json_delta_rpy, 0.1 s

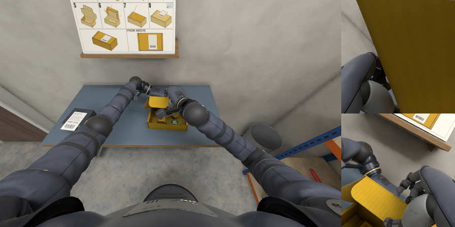R 509 17 1041, 42 32 -85, 86 16 49, 31, tips 15 15 124, 15 79 125, 6 43 74, -10 40 66, -21 39 59. L 609 21 900, -6 -40 -91, 14 90 -40, 28, tips 15 -18 124, 15 -76 125, 6 -44 74, -10 -40 66, -22 -39 60. Base. Head 0 52. Camera 125 0 1433, 62 0 -79, 0 -100 0

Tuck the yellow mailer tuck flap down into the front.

{"right": {"position": {"x": -1.0, "y": 0.0, "z": 5.0}, "grip": 0.28, "thumb": {"thumb_x": 1.5, "thumb_y": 3.4, "thumb_z": -0.9}, "index": {"index_x": 1.0, "index_y": -1.0, "index_z": -1.0}}, "left": {"position": {"x": 6.0, "y": 4.0, "z": 3.0}}}
